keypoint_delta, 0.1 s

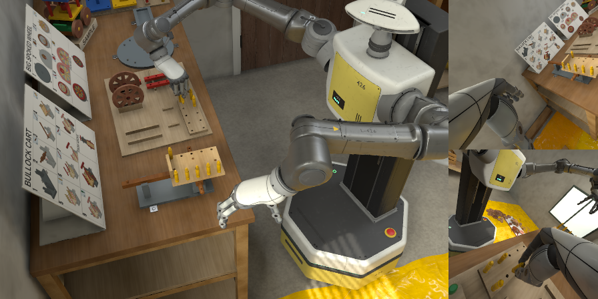R -189 1081 1244, 4 100 -4, 70 -6 -71, 1, tips 16 38 134, 18 61 135, 7 49 68, -11 46 61. L 33 880 592, 0 100 0, 100 0 -5, 104, tips 9 10 133, 25 -112 135, 7 -113 135, -11 -113 131. Base. Camera 1174, -3 74 67, 100 3 0

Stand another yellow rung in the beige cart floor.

R502470472503500498497500504t501509497i501492497m500500500r500500500 L500500500 B500500500
